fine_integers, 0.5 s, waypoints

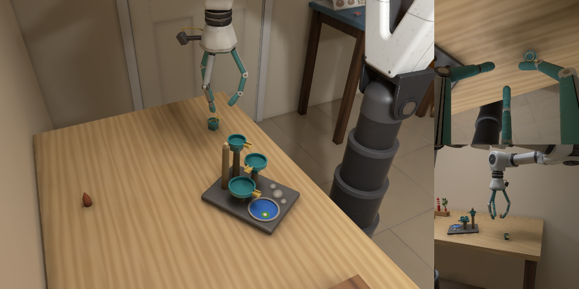R 360 -178 123, 0 0 -100, -67 -74 0, 48, tips 0 -30 200, 26 15 200, -26 15 199. Base. Camera 599 574 588, -24 -76 -61, -95 30 0
36023,-17790,12290,-29278,11356,-41,4813,0,-3038,19967,2640,1540,19954,-2627,1541,19945,0,0,0

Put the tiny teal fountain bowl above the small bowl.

35504,-23947,5845,-28267,13639,-5,4842,0,-3012,19971,2630,1524,19952,-2578,1472,19940,-1,-10,0
